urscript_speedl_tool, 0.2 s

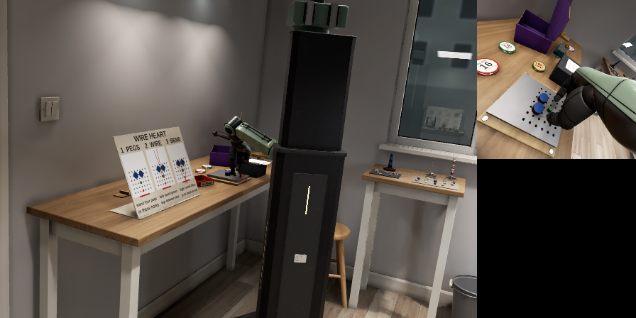R 32 517 2272, -5 100 4, 44 -2 90, 18, tips 19 30 149, 20 82 151, 8 52 90, -13 48 79. Base. Camera 581, 2 20 98, 100 -9 0

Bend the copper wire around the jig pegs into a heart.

speedl(in_tool([-0.026, -0.047, -0.018, 0.19, 0.02, 0.01]), a=5)
rq_move(208)
set_thumb([0.004, -0.013, 0.000])
set_index([0.003, 0.018, 0.000])
set_middle([0.000, 0.000, 0.000])
set_ring([0.000, 0.000, 0.000])
set_base([0.000, 0.000, 0.00])
